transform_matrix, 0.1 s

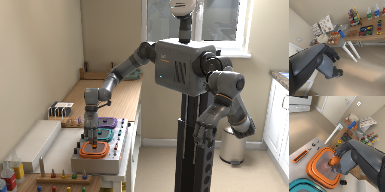R 503 -177 1013, 0 -1 -100, 68 73 -1, 35, tips 16 21 124, 26 73 125, 6 72 125, -13 40 66. L 455 436 1239, 0 -1 -100, -100 -1 0, 36, tips 17 -20 124, 26 -73 124, 6 -73 124, -13 -40 67. Base. Camera 1254 956 1767, -65 -67 -36, -72 69 1
right matrix: -0.731 0.682 -0.001 0.503 0.682 0.731 -0.013 -0.177 -0.008 -0.010 -1.000 1.013; gripper: 0.035; thumb: 0.016 0.021 0.124; index: 0.026 0.073 0.125; middle: 0.006 0.072 0.125; ring: -0.013 0.040 0.066
left matrix: 0.006 -1.000 0.000 0.455 -1.000 -0.006 -0.007 0.436 0.007 0.000 -1.000 1.239; gripper: 0.036; thumb: 0.017 -0.020 0.124; index: 0.026 -0.073 0.124; middle: 0.006 -0.073 0.124; ring: -0.013 -0.040 0.067
base: 0.000 0.000 0.000

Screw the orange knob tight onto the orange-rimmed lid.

right matrix: -0.964 0.268 0.000 0.505 0.268 0.964 0.000 -0.179 0.000 0.000 -1.000 1.014; gripper: 0.036; index: 0.025 0.073 0.125; ring: -0.013 0.041 0.066
left gripper: 0.037; thumb: 0.016 -0.021 0.124; middle: 0.006 -0.074 0.124
